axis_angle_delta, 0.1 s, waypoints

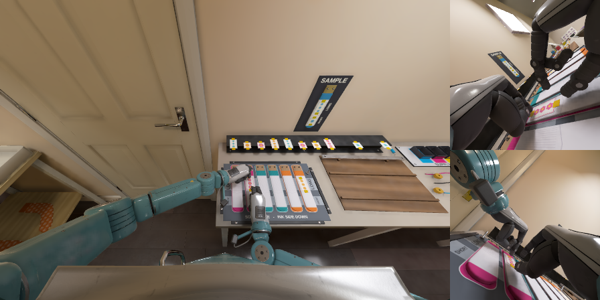R 375 -111 39, 77 0 -64, 64 -12 76, 5, tips 15 32 124, 16 61 125, 6 44 74. L 459 -108 28, 30 -50 -81, -41 70 -59, 0, tips 21 -44 80, 17 -46 124, 6 -44 75. Base. Head 0 50. Camera 111 0 627, 64 0 -77, 0 -100 0

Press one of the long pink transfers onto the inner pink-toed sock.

right position: 0.0 -0.2 0.0; rotation: 0.06 -0.14 -0.99 0.7; gripper: 1.0; thumb: 0.0 -0.3 0.0; index: -0.1 0.3 0.0; middle: 0.0 0.0 -0.1
left position: 0.2 0.0 0.0; rotation: 0.81 0.43 -0.41 0.7; thumb: 0.0 0.0 0.0; index: -0.1 -0.1 0.1; middle: 0.0 0.0 0.0
base: 0.0 -0.1 0.0
head: -0.9 -1.0
